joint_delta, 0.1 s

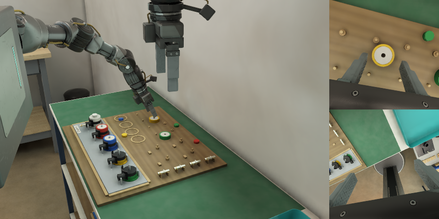R joints 151 -4 -135 103 -29 50 -160, 457 -30 1308, 0 0 -100, 0 -100 0, 110. L joints 70 64 -111 56 -30 7 -73, 535 690 885, 37 9 -92, 25 -97 1, 62. Torso joints 871. Base. Camera 317 -689 1539, 18 89 -42, 98 -21 -1

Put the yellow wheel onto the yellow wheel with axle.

R501500501501500500501500 L488484503468519507496500 B500500500
